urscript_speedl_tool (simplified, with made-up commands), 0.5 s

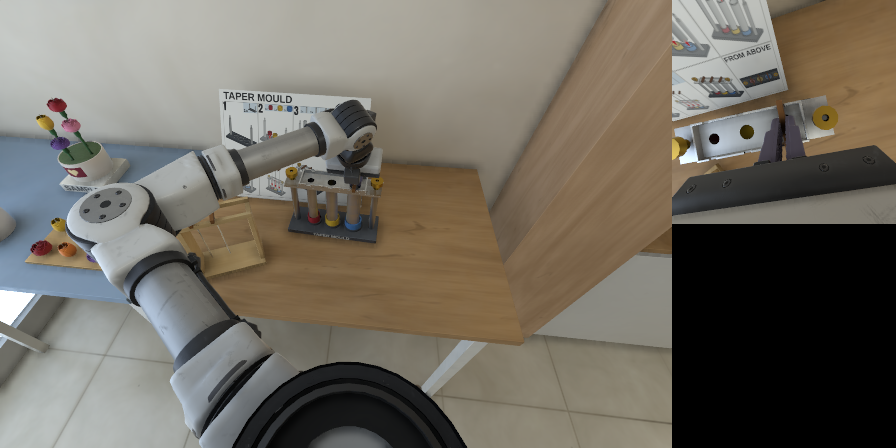R 46 499 556, 8 91 41, 99 -1 -17, 7. Base. Head 6 50. Camera 1464, 0 77 64, 100 0 0

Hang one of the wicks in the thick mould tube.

speedl(in_tool([0.000, 0.000, 0.001, 0.00, 0.01, 0.00]), a=5)
rq_move(204)
set_base([0.000, 0.000, 0.000])
set_head([0.00, 0.00])
